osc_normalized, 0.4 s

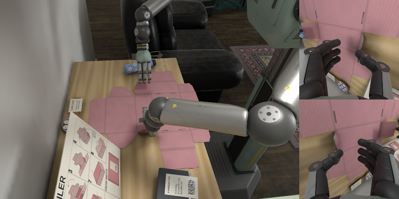R 529 -142 97, 0 55 -84, 0 84 55, 34, tips 0 -23 144, 23 28 146, 0 28 146, -23 28 146. L 527 138 96, 0 -55 -83, 0 83 -55, 33, tips 0 23 143, 23 -28 147, 0 -28 147, -23 -28 147. Base. Camera 618 734 852, -10 -69 -72, -99 11 3

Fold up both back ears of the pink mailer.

[-0.003, -0.278, -0.221, 0.000, 0.000, 0.000, 0.38, 0.000, -0.043, 0.005, 0.000, 0.000, 0.000, 0.000, 0.000, 0.000, 0.000, 0.000, 0.000, 0.001, 0.277, -0.221, 0.000, 0.000, 0.000, 0.39, 0.000, 0.046, 0.006, 0.000, 0.000, 0.000, 0.000, 0.000, 0.000, 0.000, 0.000, 0.000, 0.000, 0.000, 0.000]
